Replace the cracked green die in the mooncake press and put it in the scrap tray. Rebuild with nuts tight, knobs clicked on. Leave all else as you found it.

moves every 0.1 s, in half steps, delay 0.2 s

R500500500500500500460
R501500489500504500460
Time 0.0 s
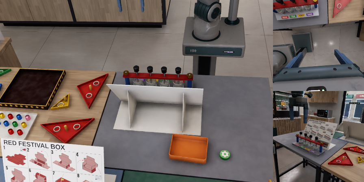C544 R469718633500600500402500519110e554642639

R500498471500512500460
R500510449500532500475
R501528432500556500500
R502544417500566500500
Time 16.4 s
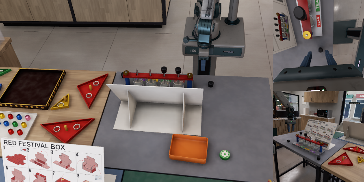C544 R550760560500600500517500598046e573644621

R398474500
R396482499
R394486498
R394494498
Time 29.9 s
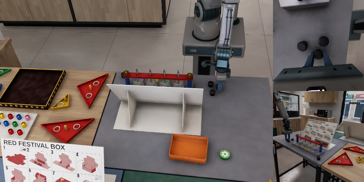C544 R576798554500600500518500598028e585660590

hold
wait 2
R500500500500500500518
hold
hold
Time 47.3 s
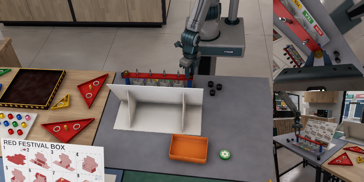C544 R537773554500600500557500582029e571650604

R500500500501408498500
R500500500500408500500
R500500500500408500500
R500500500501408498500
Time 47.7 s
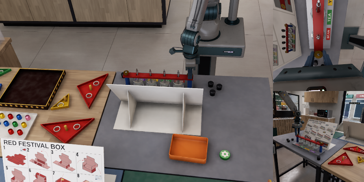C544 R537772554500600500492500600029e566650606

R500500500501408498500
R500502500500408500500
R500502500498406499500
R500502500498406499500
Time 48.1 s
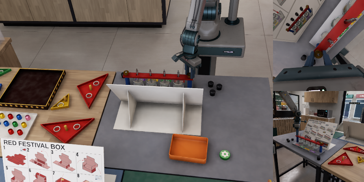C544 R537772554500600500431500572029e562649607

R500500500500408500500
R502500501500408500500
R502500501500408500500
R502500501500408500500
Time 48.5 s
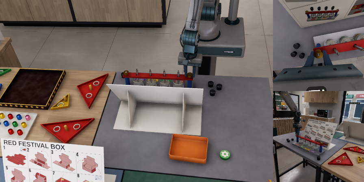C544 R537772554500600500401500511029e558649609

R502500501500408500500
R503502499500408500500
R501500498498408499500
R501500498499406497500
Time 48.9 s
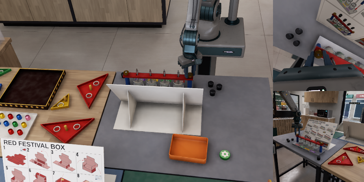C544 R537772554499600499416499446029e555649610

R500500500500406500500
R502500501500408500500
R502500501500408500500
R502502501498408499500
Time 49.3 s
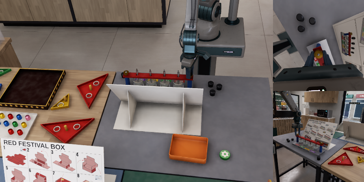C544 R537772554500600500470499405029e550650612

R500502500498408499500
R500502500498408499500
R500500500498410499500
R500500500500438500500
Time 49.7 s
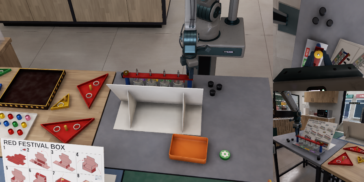C544 R537772554500600500537500407029e546650613

R502500501500474500500
hold
hold
R502502501501550498510
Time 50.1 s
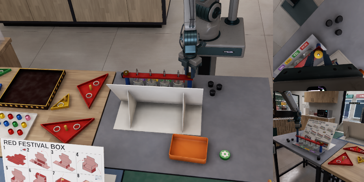C544 R537772554500600500568500427029e544651614

R502502501501600498500
R503500499500620500500
R500498500502620501500
R500498500502620501500
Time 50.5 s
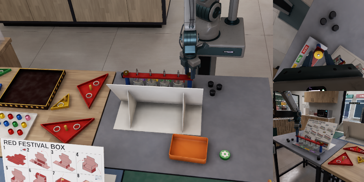C544 R537773554500600500528500404039e548650613

R500500500502622501500
R502500501502622501500
R500500500500620500500
R500500500500620500500
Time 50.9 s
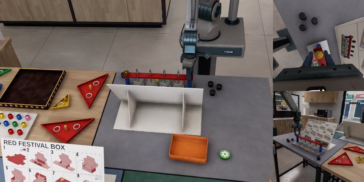C544 R537772554500600500442500419039e553649611

R500500500502620501500
R500500500502620501500
R500500500502620501500
R500500500500620500500
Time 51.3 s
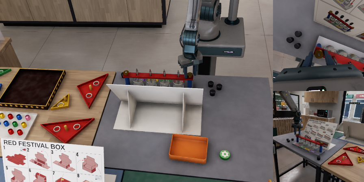C544 R538772554500600500400500494039e559649609

R498500499500620500500
R500500500500620500500
R500500500502620501500
R500500500502620501500
